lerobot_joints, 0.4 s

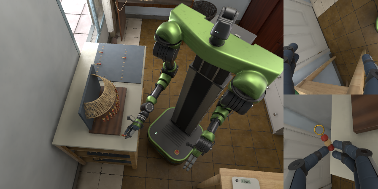R joints -14 -29 118 60 -4 90, 485 -156 82, 80 -10 -59, -53 -57 -63, 6, tips 0 -12 145, 12 13 147, -12 9 145. L joints 8 -34 135 0 -108 0, 300 253 22, 52 7 -85, -84 -11 -53, 126, tips 0 75 145, 12 -74 147, -12 -74 146. Torso joints 595. Base. Camera 711 202 1340, -36 -35 -86, -70 72 0
{"right_j1.pos": -13.6, "right_j2.pos": -29.0, "right_j3.pos": 118.4, "right_j4.pos": 59.7, "right_j5.pos": -3.9, "right_j6.pos": 89.6, "right_grip.pos": 5, "right_thumb_x.pos": 0.0, "right_thumb_y.pos": -12.5, "right_thumb_z.pos": 145.0, "right_index_x.pos": 11.5, "right_index_y.pos": 12.6, "right_index_z.pos": 146.7, "right_middle_x.pos": -11.5, "right_middle_y.pos": 9.4, "right_middle_z.pos": 145.3, "left_j1.pos": 8.2, "left_j2.pos": -34.5, "left_j3.pos": 134.6, "left_j4.pos": -0.1, "left_j5.pos": -108.1, "left_j6.pos": -0.5, "left_grip.pos": 100, "left_thumb_x.pos": 0.0, "left_thumb_y.pos": 75.2, "left_thumb_z.pos": 145.4, "left_index_x.pos": 11.5, "left_index_y.pos": -74.0, "left_index_z.pos": 146.6, "left_middle_x.pos": -11.5, "left_middle_y.pos": -73.8, "left_middle_z.pos": 146.4, "t1.pos": 594.9, "forward.pos": 0.0, "left.pos": 0.0, "turn_left.pos": 0.0}

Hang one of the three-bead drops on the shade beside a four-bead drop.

{"right_j1.pos": -20.4, "right_j2.pos": -26.8, "right_j3.pos": 112.5, "right_j4.pos": 58.5, "right_j5.pos": 15.0, "right_j6.pos": 85.5, "right_grip.pos": 2, "right_thumb_x.pos": 0.0, "right_thumb_y.pos": -10.6, "right_thumb_z.pos": 144.5, "right_index_x.pos": 11.5, "right_index_y.pos": 9.6, "right_index_z.pos": 145.7, "right_middle_x.pos": -11.5, "right_middle_y.pos": 8.7, "right_middle_z.pos": 145.3, "left_j1.pos": 8.2, "left_j2.pos": -34.4, "left_j3.pos": 134.5, "left_j4.pos": -0.1, "left_j5.pos": -108.1, "left_j6.pos": -0.4, "left_grip.pos": 100, "left_thumb_x.pos": 0.0, "left_thumb_y.pos": 75.2, "left_thumb_z.pos": 145.4, "left_index_x.pos": 11.5, "left_index_y.pos": -74.0, "left_index_z.pos": 146.6, "left_middle_x.pos": -11.5, "left_middle_y.pos": -73.8, "left_middle_z.pos": 146.4, "t1.pos": 594.9, "forward.pos": 0.3, "left.pos": 0.3, "turn_left.pos": 0.0}
